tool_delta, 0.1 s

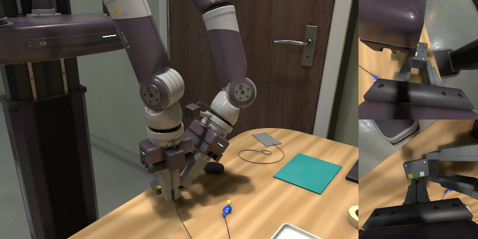R -20 390 564, 5 100 3, 89 -6 46, 5. L 1 384 617, -57 77 -28, -46 -1 89, 35. Camera 433, 0 38 93, 100 0 0

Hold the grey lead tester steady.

R504500500500501499495 L501495500502500499465
